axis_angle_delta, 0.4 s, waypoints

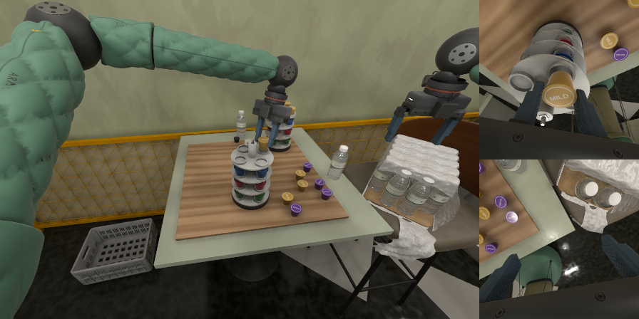R 669 -399 301, 0 0 -100, 0 -100 0, 110. L 700 6 246, -26 17 -95, -55 -84 0, 41. Base. Camera 149 8 567, 80 11 -59, 14 -99 0

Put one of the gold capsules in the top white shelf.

right position: 0.0 0.0 0.0; rotation: -0.71 -0.70 0.02 0.1
left position: 0.1 0.0 -1.3; rotation: 0.03 0.04 -1.00 2.2; gripper: 3.8
base: 0.0 0.0 0.0
